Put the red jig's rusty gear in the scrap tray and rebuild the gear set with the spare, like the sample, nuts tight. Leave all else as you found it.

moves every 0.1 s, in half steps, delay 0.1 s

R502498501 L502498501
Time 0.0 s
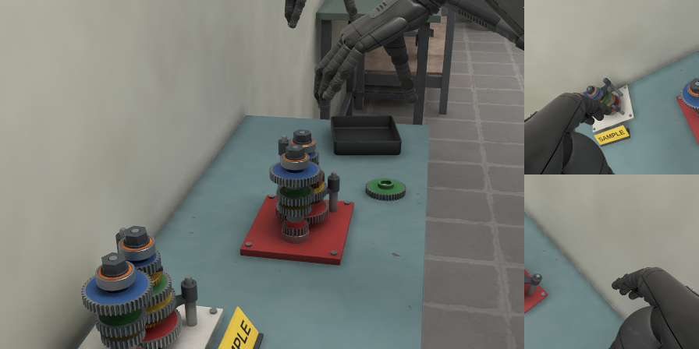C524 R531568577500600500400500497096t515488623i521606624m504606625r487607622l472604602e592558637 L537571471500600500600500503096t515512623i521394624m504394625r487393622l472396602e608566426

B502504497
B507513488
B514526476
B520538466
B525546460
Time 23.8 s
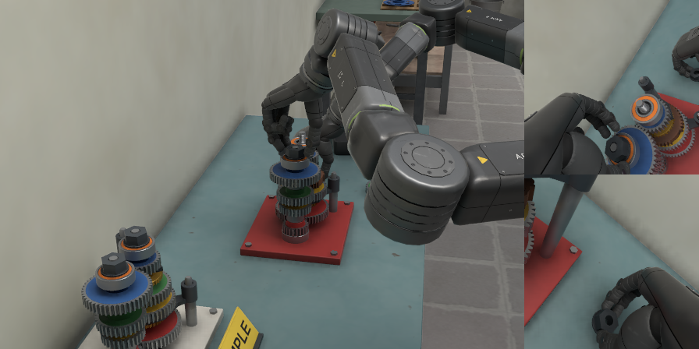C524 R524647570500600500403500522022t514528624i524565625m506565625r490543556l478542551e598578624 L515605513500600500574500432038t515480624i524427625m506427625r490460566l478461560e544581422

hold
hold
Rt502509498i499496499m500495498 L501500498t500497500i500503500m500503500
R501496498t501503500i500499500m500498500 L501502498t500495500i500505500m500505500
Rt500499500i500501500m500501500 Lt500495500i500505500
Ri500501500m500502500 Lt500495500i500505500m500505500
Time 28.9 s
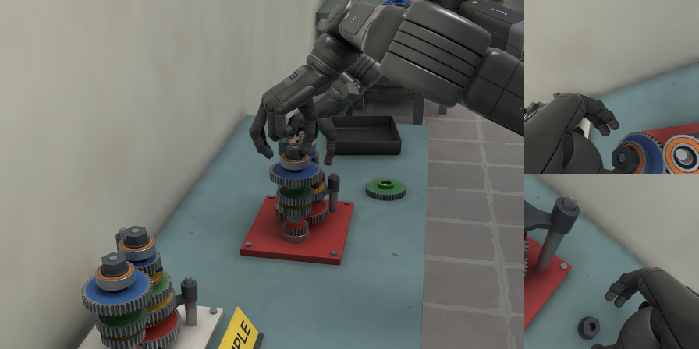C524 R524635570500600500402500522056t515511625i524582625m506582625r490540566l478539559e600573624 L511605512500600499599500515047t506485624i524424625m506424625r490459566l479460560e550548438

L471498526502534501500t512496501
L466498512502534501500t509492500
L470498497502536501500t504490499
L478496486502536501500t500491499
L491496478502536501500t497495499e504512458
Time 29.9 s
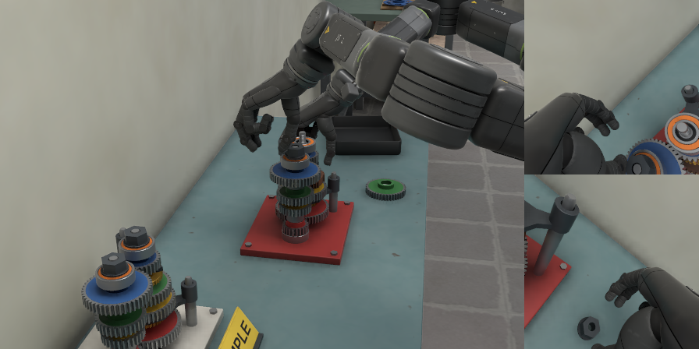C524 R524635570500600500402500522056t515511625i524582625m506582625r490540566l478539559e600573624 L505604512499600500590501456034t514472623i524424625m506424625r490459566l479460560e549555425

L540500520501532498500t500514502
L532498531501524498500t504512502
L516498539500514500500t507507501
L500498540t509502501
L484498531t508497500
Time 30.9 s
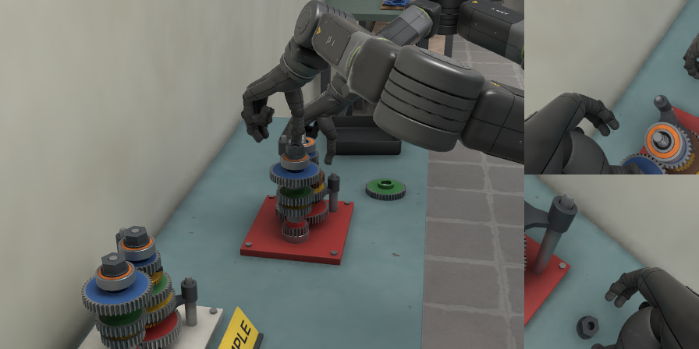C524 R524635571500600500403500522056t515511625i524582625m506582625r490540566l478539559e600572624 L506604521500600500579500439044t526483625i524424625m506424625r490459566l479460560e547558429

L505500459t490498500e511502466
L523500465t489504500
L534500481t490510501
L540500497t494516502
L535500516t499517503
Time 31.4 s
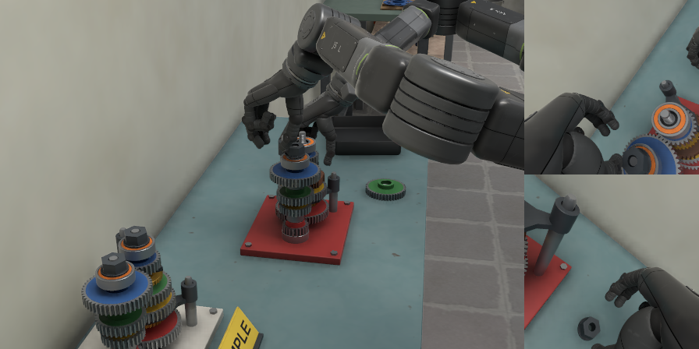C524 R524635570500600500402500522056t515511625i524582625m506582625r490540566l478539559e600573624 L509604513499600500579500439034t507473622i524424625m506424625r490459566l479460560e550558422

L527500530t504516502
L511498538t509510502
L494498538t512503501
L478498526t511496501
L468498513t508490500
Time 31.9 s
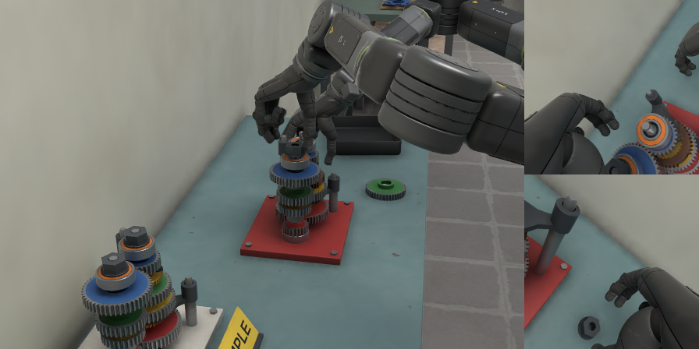C524 R524635570500600500403500522056t515511625i524582625m506582625r490540566l478539559e600573624 L511604520500600499579500439058t513497624i524424625m506424625r490459566l479460560e548557427

L465498494t504486500e498504503
L470498477t499484500e501506488
L482498464t495486500e508502473
L495498456t492492500
L513498460t490499500
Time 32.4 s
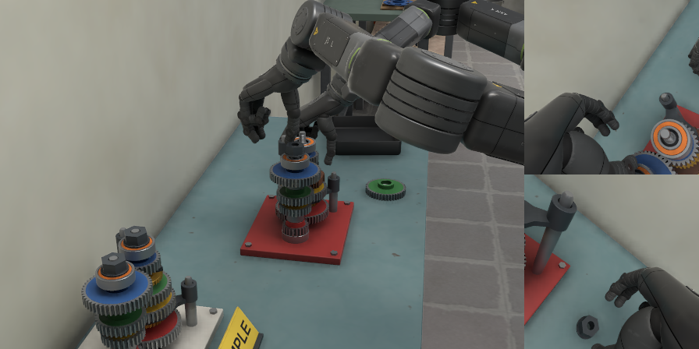C524 R524635571500600500403500522056t515511625i524582625m506582625r490540566l478539559e600573624 L505603518500600500579500439036t526475624i524424625m506424625r490459566l479460560e548558428

L531502468t488506501
L550502480t488513501
L561500488t492520503
L549500494t499523503
L524498501t504516502
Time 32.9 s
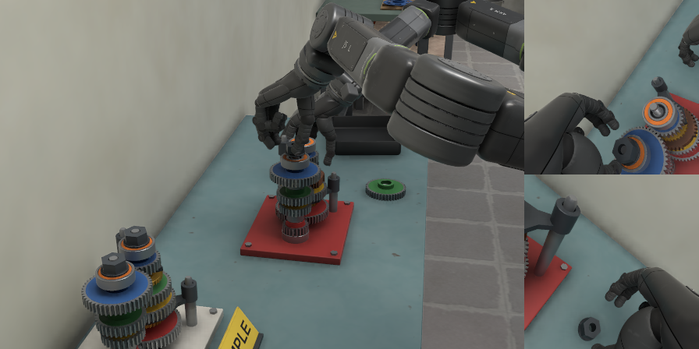C524 R524635570500600500402500522056t515511625i524582625m506582625r490540566l478539559e600573624 L514603512499600500579500439043t509482624i524424625m506424625r490459566l479460560e551557419

Lt505503501
Lt505497500
Lt504495500
Lt502496500
hold
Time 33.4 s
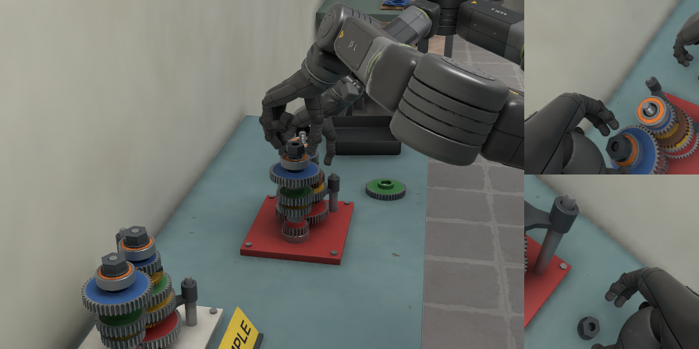C524 R524635570500600500403500522056t515511625i524582625m506582625r490540566l478539559e600573624 L514604512500600500579500439045t514484624i524424625m506424625r490459566l479460560e551557420

L504496498
hold
hold
hold
L493498522
L483498542
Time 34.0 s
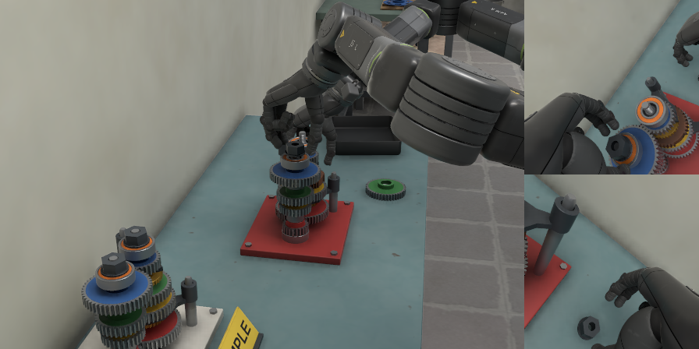C524 R524635570500600500403500522056t515511625i524582625m506582625r490540566l478539559e600573624 L514603513500600500579500439044t514483625i524424625m506424625r490459566l479460560e551557420

L478500546
L478498533
L472498517t499494499e494498521
L467498501t498492499
L468498486t496491499
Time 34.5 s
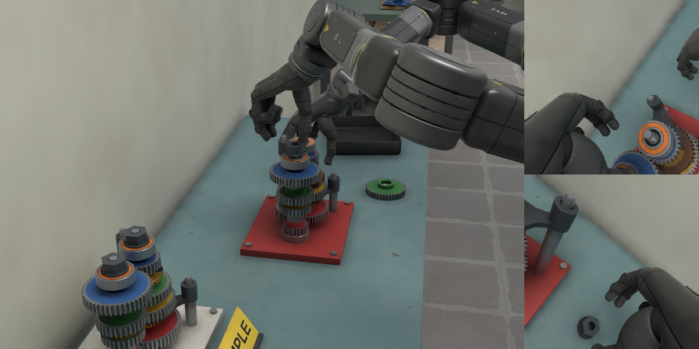C524 R524635570500600500403500522056t515511625i524582625m506582625r490540566l478539559e600573624 L509603521500600500579500439048t519487625i524424625m506424625r490459566l479460560e548557429

L473498472
L487500463t491498499
L503500460t492502500
L521500466500502500500t493506500
L531500476t496509501
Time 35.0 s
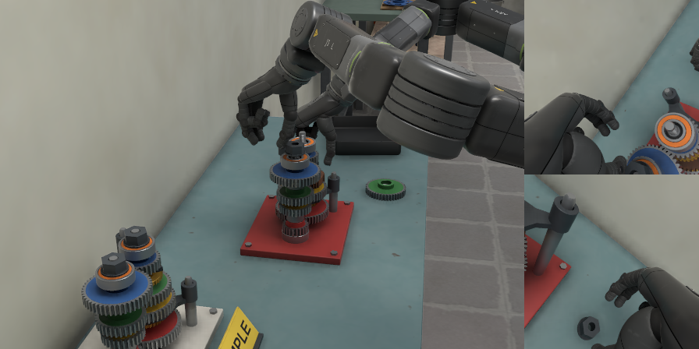C524 R524635570500600500402500522056t515511625i524582625m506582625r490540566l478539559e600573624 L506603515500600500579500439034t512473622i524424625m506424625r490459566l479460560e549558424

L536500492t499512502
L536500509t503512502
L528498523t506510502
L519498532t509506501
L501498533t507500501e493492530
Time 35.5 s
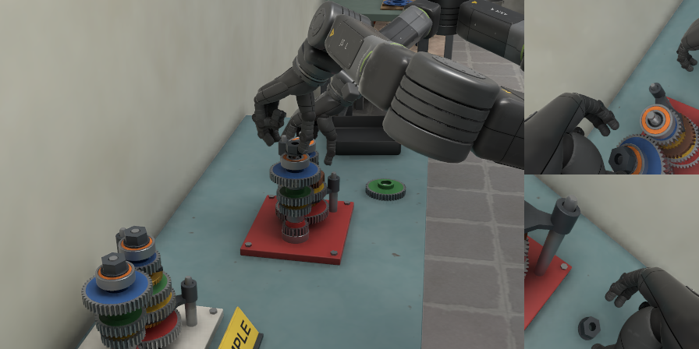C524 R524635570500600500403500522056t515511625i524582625m506582625r490540566l478539559e600573624 L512603516500600500579500438051t511489624i524424625m506424625r490459566l479460560e549558423

L485500526t505496500e493494530
L474498515t503494500
L470498500t500493500
L471498486t497493499
L478498473t494495499
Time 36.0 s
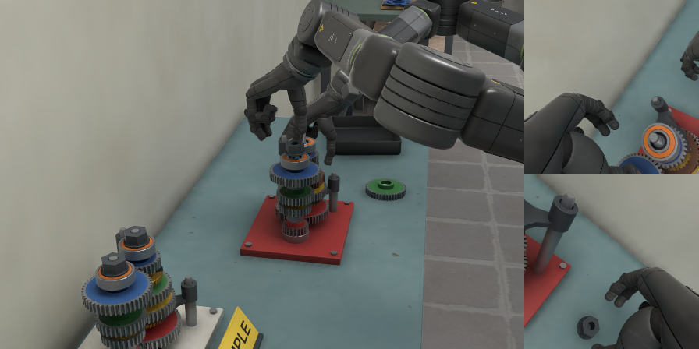C524 R524635570500600500403500522056t515511625i524582625m506582625r490540566l478539559e600573624 L507603521500600500579500438045t522484625i524424625m506424625r490459566l479460560e548557429

L490500463t492499499
L506500462t493503500
L521500468t495506501
L534498478t498509501
L548498486t500508501
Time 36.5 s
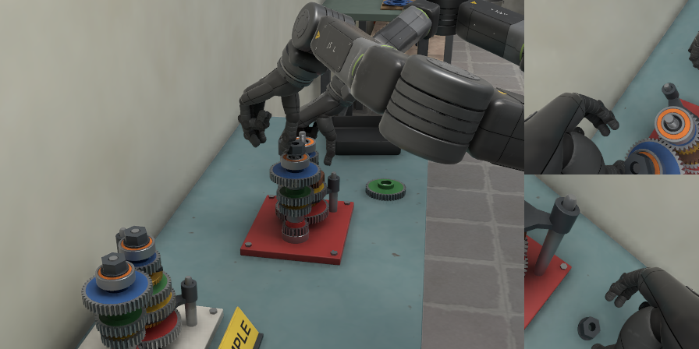C524 R524635570500600500402500522056t515511625i524582625m506582625r490540566l478539559e600573624 L506603514500600500579500438040t511479624i524424625m506424625r490459566l479460560e549559424

L556498492t503506501e512490481
L539498494t504503501e511488486
L518498496t503499500e504496495
Lt502497500e500500500
hold
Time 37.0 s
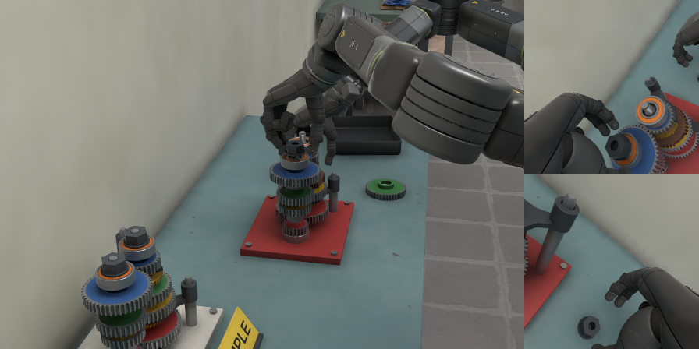C524 R524635570500600500403500522056t515511625i524582625m506582625r490540566l478539559e600573624 L515603512500600500579500438046t514485625i524424625m506424625r490459566l479460560e551557420

hold
L503498500500534500500t500495500i500505500m500505500
L503498500500564500500t500495500
L500498497502552501500t500495500i500505500m500505500
L500500500502522501500t500495500i500505500m500505500
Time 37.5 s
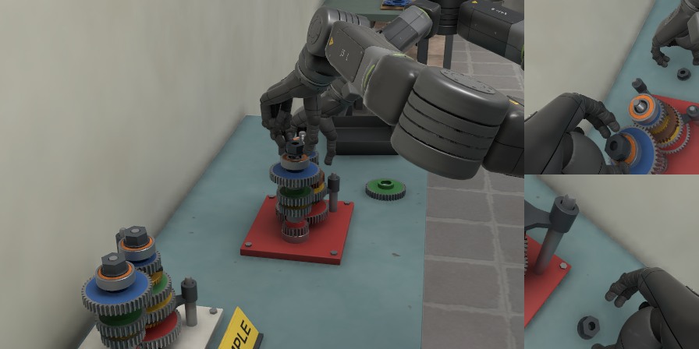C524 R524635570500600500403500522056t515511625i524582625m506582625r490540566l478539559e600573624 L515603513500600500560500420036t515479625i524428625m506428625r490459566l479460560e550560418

Lt500496500i500505500m500505500
L503498500t500495500i500505500m500505500
L503498500500500500500t500495500i500505500m500505500
L501498498t500495500i500505500m500505500
Lt500499500i500501500m500501500
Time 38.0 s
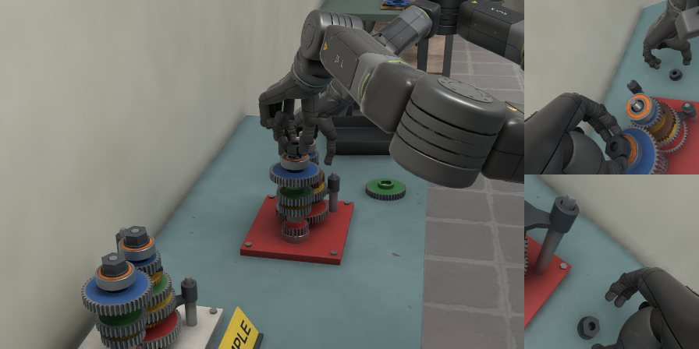C524 R524635570500600500403500522056t515511625i524582625m506582625r490540566l478539559e600573624 L514604513500600500556500417024t515474625i524434626m506434626r490459566l479460560e550562417

Lt501494498i499502499m500503498r500500499l500500499
Lt501489496i499504498m500505497r500500497l500500497
Lt501486496i499506498m500506497
Lr500500497
L503496500500494500500t501488497i499507498r500500497l501499498
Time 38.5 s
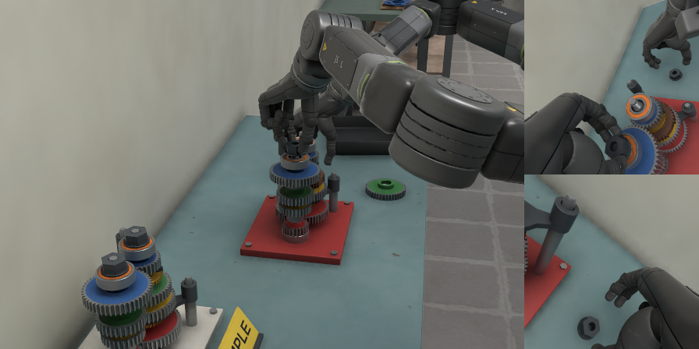C524 R524635570500600500403500522056t515511625i524582625m506582625r490540566l478539559e600573624 L514604513500600500556500417022t515472624i524434625m506435625r490460564l479460557e550562417

L503496500500462500500l501499498
L503494500500428500500r500500497l501499498e508454523
L503494500500402500500m499506498r500500497l500500498
L503492500500394500500
R501482498 L502478497502418501500r500499497l500500498
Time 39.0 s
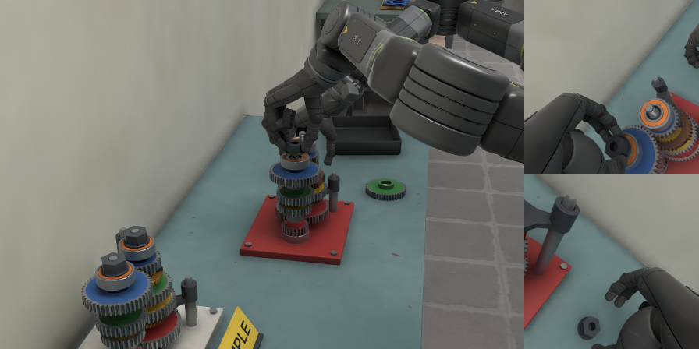C524 R524635570500600500403500522056t515511625i524582625m506582625r490540566l478539559e600573624 L514603513501600500590499455022t515472624i524435625m506435625r490460560l479459554e551555421

R502460497 L502460494e510464527
R500430487 L495468466t500488497l500499498
R500408477 L489494432
R495398459 L484526408498502499500r499499499
R495400444e477448463 L482546404498504499500
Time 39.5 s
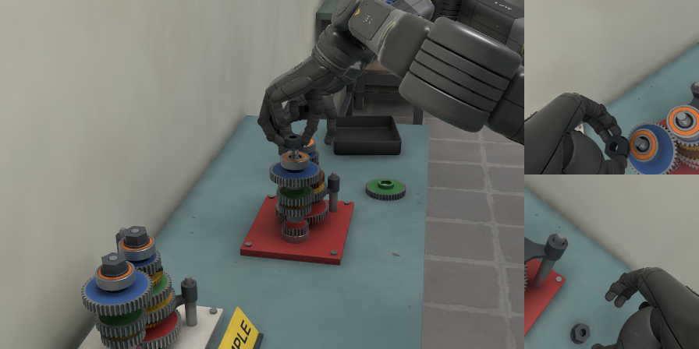C524 R524621568500600500403500522056t515511625i524582625m506582625r490540566l478539559e600567623 L513599504500600501598500481022t515472624i523435625m506435625r490459557l478459552e553550423

R492412427e469446452 L483562410500504500500
R492426417e461450441 L487572420500504500500
R489438407e456456432 L489584434
R488446402 L491592446
R489458397499500502500 L494600461e504548471
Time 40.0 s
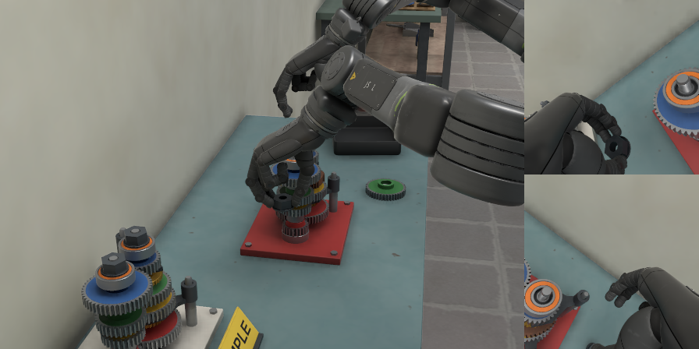C524 R521600545500600500403500522056t515511625i524582625m506582625r490540566l478539559e589553606 L508620483500600500597500478022t515472624i523435625m506435625r490458557l478459552e558564402

R489468397 L496602475e498542483
R493502422 L500594487
R497544458 L501582496
R500564487 L503564502
R502560501 L504550505
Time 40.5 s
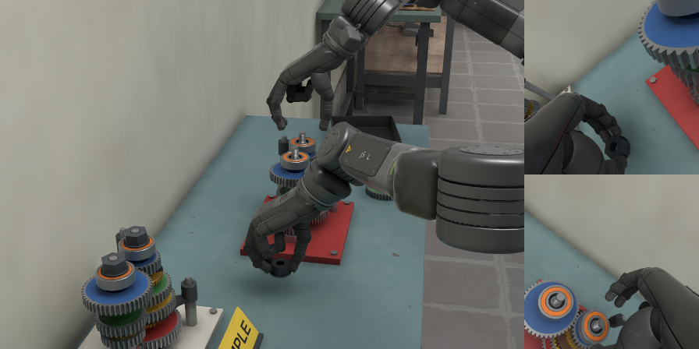C524 R518603529500600500403500522056t515511625i524582625m506582625r490540566l478539559e582551594 L507641479500600500597500478022t515472624i523435625m506435625r490458557l478459552e557573400

R503536502 L503530502
R503514502 L503512500
hold
hold
hold
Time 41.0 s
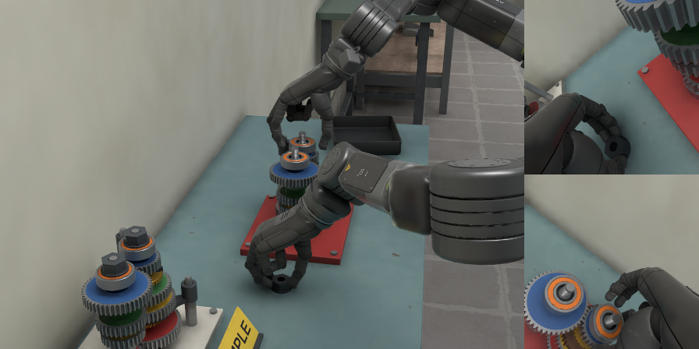C524 R518609529500600500402500522056t515511625i524582625m506582625r490540566l478539559e580555594 L507647479500600500598500478022t515472624i523435625m506435625r490458557l478459552e556576401

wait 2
R503498502 L500498503
L499498504
hold
R502498504
hold
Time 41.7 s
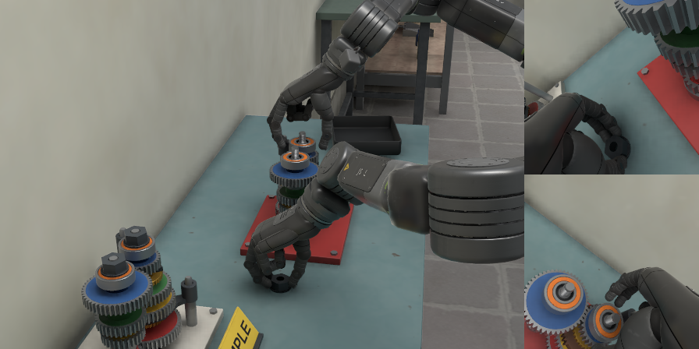C524 R518610529500600500402500522056t515511625i524582625m506582625r490540566l478539559e580555594 L507647480500600500598500478022t515472624i523435625m506435625r490458557l478459552e555576402

hold
Rt500504500i500496500m500496500 Lt500492498i500504499m500504499r500499499
R503500500t500505500i500495500m500495500 L502496501t500498500i500501500m500501500r500500499
Ri500495500m500495500 Lt500501500i500499500m500499500r500501500
Rt500504500i500495500m500495500 Lt500501500i500498500m500498500r500501500
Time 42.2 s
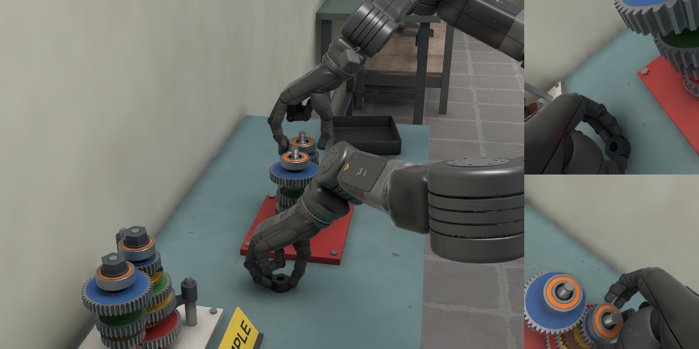C524 R518610529500600500403500522049t515515625i524578625m506578626r490540566l478539559e580555594 L507647480500600500598500478024t515473624i524434625m506434625r490458556l478459551e555576402

Rt500504500i500495500m500495500 Lt500502500i500498500m500498500
Rt500504500i500495500m500495500 Lt500502500i500497500m500497500r500499500
Rt500499500i499500500m500498500 Lt500506500i500493500m500493500r500500502l500501501
Rt501516497i499493499m500493498r500500499l501500499 L502496501t500512500i500488500m500488500r500501504l500501504
Rt503532491i498485497m500486495r500500497l501500497 Lt500512500i500488500m500488500r500501503l500501503
